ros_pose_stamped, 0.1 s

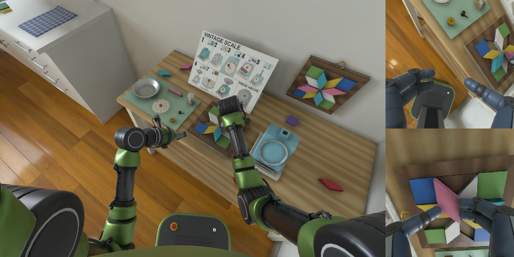R 592 -140 856, 1 -1 -100, -85 53 -1, 27, tips 0 -22 128, 12 22 131, -12 22 131. L 442 124 941, 37 -10 -92, 25 -95 20, 48, tips 0 33 130, 12 -32 131, -12 -32 131. Base. Camera 100 5 1621, 51 4 -86, 7 -100 0
right_pose: {position: {x: 0.5922, y: -0.1404, z: 0.8559}, orientation: {x: -0.486, y: 0.874, z: -0.005, w: 0.004}}
right_gripper: {position: 0.0270}
right_thumb: {thumb_x: 0.0000, thumb_y: -0.0220, thumb_z: 0.1284}
right_index: {index_x: 0.0115, index_y: 0.0220, index_z: 0.1306}
right_middle: {middle_x: -0.0115, middle_y: 0.0220, middle_z: 0.1305}
left_pose: {position: {x: 0.4423, y: 0.1238, z: 0.9414}, orientation: {x: 0.971, y: 0.141, z: 0.179, w: 0.078}}
left_gripper: {position: 0.0481}
left_thumb: {thumb_x: 0.0000, thumb_y: 0.0330, thumb_z: 0.1297}
left_index: {index_x: 0.0115, index_y: -0.0322, index_z: 0.1305}
left_middle: {middle_x: -0.0115, middle_y: -0.0322, middle_z: 0.1306}
base: {forward: 0.0000, left: 0.0000, turn_left: 0.000}

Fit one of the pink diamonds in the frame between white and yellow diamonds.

right_pose: {position: {x: 0.5940, y: -0.1381, z: 0.8492}, orientation: {x: -0.486, y: 0.874, z: -0.006, w: 0.004}}
right_gripper: {position: 0.0122}
right_thumb: {thumb_x: 0.0000, thumb_y: -0.0121, thumb_z: 0.1234}
right_index: {index_x: 0.0115, index_y: 0.0149, index_z: 0.1276}
right_middle: {middle_x: -0.0115, middle_y: 0.0149, middle_z: 0.1273}
left_pose: {position: {x: 0.4425, y: 0.1240, z: 0.9413}, orientation: {x: 0.971, y: 0.141, z: 0.179, w: 0.078}}
left_gripper: {position: 0.0484}
left_index: {index_x: 0.0115, index_y: -0.0319, index_z: 0.1306}
left_middle: {middle_x: -0.0115, middle_y: -0.0319, middle_z: 0.1306}
base: {forward: 0.0001, left: 0.0002, turn_left: 0.000}
